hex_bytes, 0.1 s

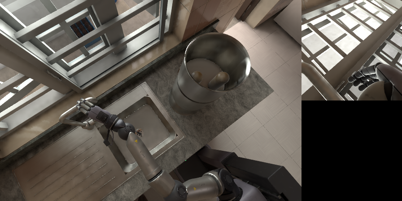R -281 631 123, -75 47 47, -40 -88 25, 58, tips 13 4 105, 18 73 106, 3 76 105, -10 76 102. Camera 989, -1 97 24, 100 1 0

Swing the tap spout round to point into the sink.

80F80F87E8008008008808008368028007D48028007DB8018007DB801
